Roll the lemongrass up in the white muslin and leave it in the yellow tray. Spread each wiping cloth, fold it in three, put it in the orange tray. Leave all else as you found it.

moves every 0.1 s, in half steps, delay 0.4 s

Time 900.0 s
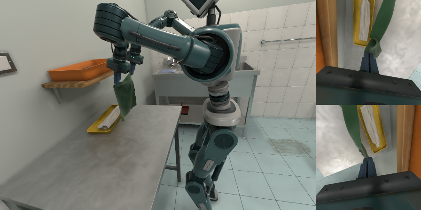C525 R447556490466594510410465525002e519478532 L435557444466593510590536475002e467491365

R525530492 L521534493498500494500e496512499
R531528492499500496500 L528530490498500494500e498508494
R537524490499500496500e503512514 L533524491501500496500e499504492
R538520489499500496500e503522520 L537520490501500496500
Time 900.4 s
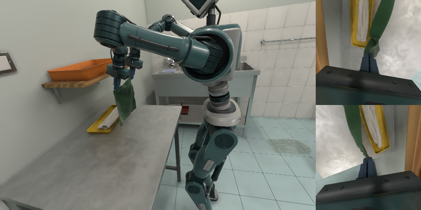C525 R448563491469595509409468526002e517482533 L434565444468594509591533474002e465494367

R538520489499500496500 L540520488499500496500
R538520489499500496500 L538520489499500496500
R537524490499500496500 L538522487
R533526491 L534524488499500498500
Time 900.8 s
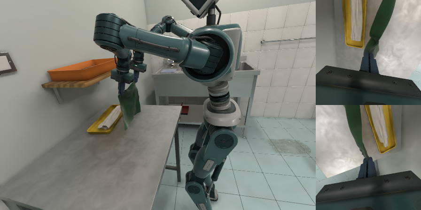C525 R456569489472596508408471526002e517485536 L441570442472596509592530474002e465495366

R530526490499500498500 L531526492499500496500
R526524491 L527524493
R523522492499500498500 L525522493
R521520495 L521520495
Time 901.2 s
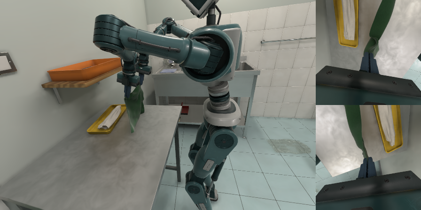C525 R463574487474596507407473526002e518486537 L449575440473596508592528474002e465496364

R516516497 L515516495
R511512496 L511512496499500498500
R506506498 L508506497
hold
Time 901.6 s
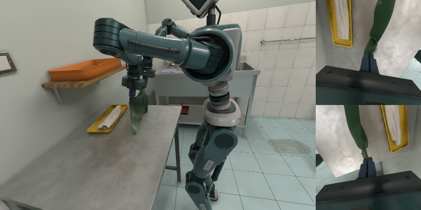C525 R468578485475597507407474526002e517488537 L455580438474596508593527474002e464498364

L500500500
hold
hold
hold
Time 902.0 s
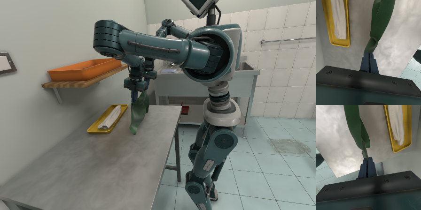C525 R470580485475597507407474526002e517488537 L456582438475597507593526474002e464499364

hold
hold
hold
R494492502 L492492503499502503500
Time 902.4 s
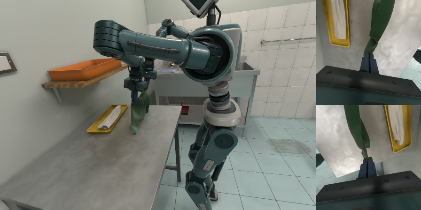C525 R470580485475597507407474526002e517488537 L456582438475597507593526474002e464499364

R489484504 L485484505499506503500e503486503
R481478506 L479474505497510503500
R477474506503500501500 L475470507497512503500
R475470507 L471464508497514503500
R473468507501500504500e507486496 L468464507497516503500
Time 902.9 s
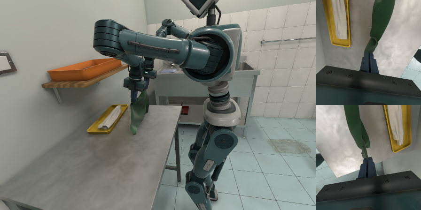C525 R469578485475597507407474526002e517488538 L455580438474596507592527472002e464498365

R470466510e508486497 L467464509496516506500
R472468510501500502500e506490498 L467466509496516506500
R468470511501500504500 L465472510496516506500
R465474510 L465478508496516506500
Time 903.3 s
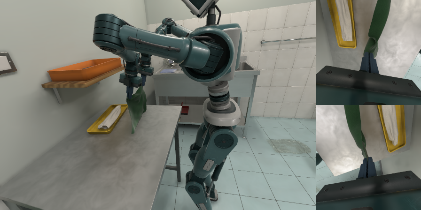C525 R463572487474596508408472526002e518485537 L449573440473596508588528461002e465495364

R462476511501500504500 L463482510496518506500
R462480513502500506500 L463484510496518506500
R464482512502500506500 L467486509496516506500
R467484509502500506500 L471488508496514506500
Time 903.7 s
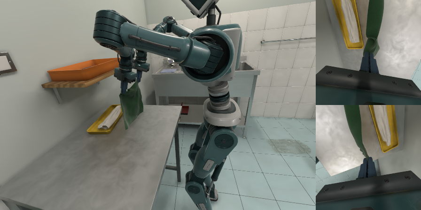C525 R457566489472596508408471526002e519484536 L441567441470595508582530450002e466493365

R473488507 L477492506498512505500e502492506
R479492507 L483494506499510503500e502494506
R489496504501500502500 L491496503
hold
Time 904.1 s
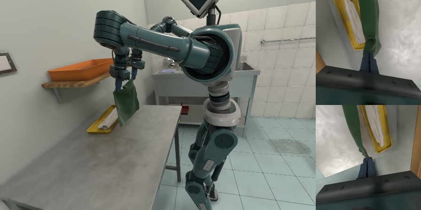C525 R449562491468594509409467526002e518485536 L434564443468594508574531440002e465494367

hold
hold
hold
hold
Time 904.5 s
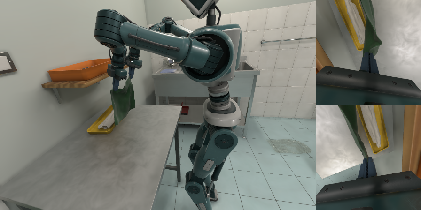C525 R446561492467594510410466526002e517485535 L432563444467594509571531436002e465493367

hold
hold
hold
hold
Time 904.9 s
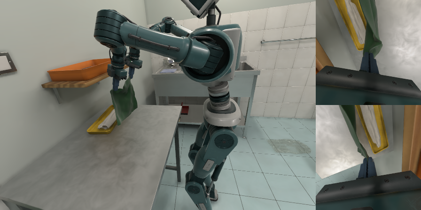C525 R446561492467594510410466526002e517485535 L432563444467594509571531437002e465493367

hold
hold
R516514499497498497500e504498505 L513514495499500498500
R533526497496498495500 L529528492499500496500
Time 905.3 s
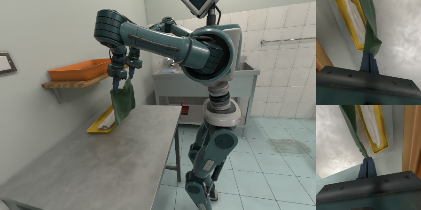C525 R446561492467594510410466526002e517485535 L432563444467594509571531437002e465493367

R549534494498500494500 L544538487498500494500
R560538490497500492500 L558542484497500492500
R565538486498500494500 L566542482497500492500
R566540484498500494500e509500508 L566538482498498494500
